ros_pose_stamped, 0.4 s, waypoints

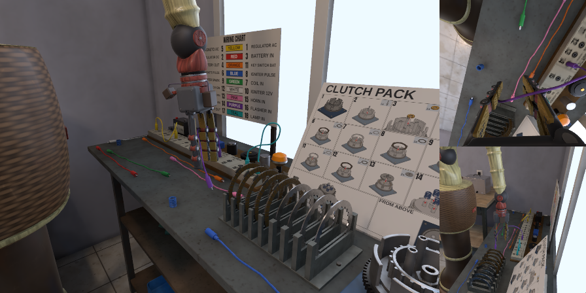R 471 -179 93, 3 -8 -100, 91 42 -1, 50. Camera 104 -704 330, 59 74 -31, 77 -63 -3
pose: {position: {x: 0.4712, y: -0.1795, z: 0.0928}, orientation: {x: 0.538, y: 0.842, z: -0.027, w: 0.036}}
gripper: {position: 0.0500}

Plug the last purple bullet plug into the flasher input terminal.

pose: {position: {x: 0.4732, y: -0.1798, z: 0.0954}, orientation: {x: 0.525, y: 0.850, z: -0.029, w: 0.044}}
